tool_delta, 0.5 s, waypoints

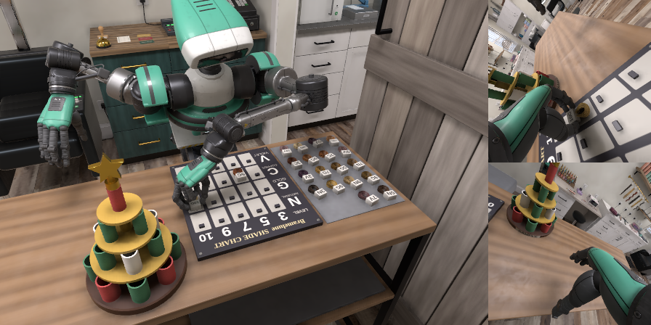R -437 480 708, 0 100 -1, -4 -1 -100, 96, tips 15 -12 123, 21 106 124, 4 106 125, -13 107 122, -28 104 102. L -132 609 647, 5 98 -17, 93 1 37, 27, tips 15 -26 125, 24 -68 125, 6 -68 125, -11 -43 56, -22 -42 51. Base. Camera 1503, 0 60 80, 100 0 0

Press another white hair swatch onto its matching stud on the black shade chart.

R501501499500500500500 L495505483493499501511t500506500i500494500m500495501r500501504l500502505 B500500500
